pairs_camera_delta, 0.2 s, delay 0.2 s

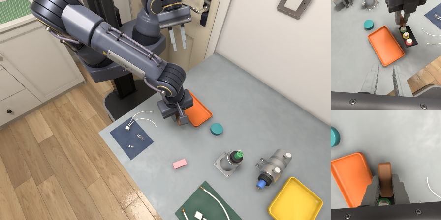R 48 25 643, 16 47 87, -91 41 -6, 21. L 54 -236 627, 22 89 40, -97 16 18, 24. Camera 1476, 1 -52 -85

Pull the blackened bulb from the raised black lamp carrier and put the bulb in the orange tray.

R: position x=-10 y=-28 z=+0 rotation rx=+12.5 ry=+15.7 rz=+14.5 grip=-21 | L: position x=-2 y=+24 z=-16 rotation rx=-1.3 ry=+8.0 rz=+12.6
